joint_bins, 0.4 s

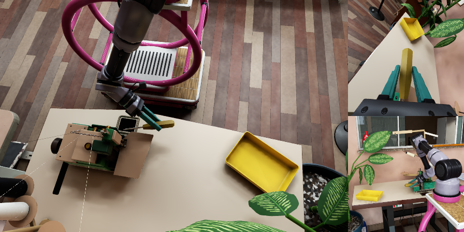R joints 80 65 -31 107 77 94 -57, 276 -693 119, 75 -34 -57, 12 -77 63, 33. Camera 440 -978 964, -12 36 -92, 98 17 -6

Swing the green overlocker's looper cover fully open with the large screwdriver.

132 131 129 123 125 130 126 1
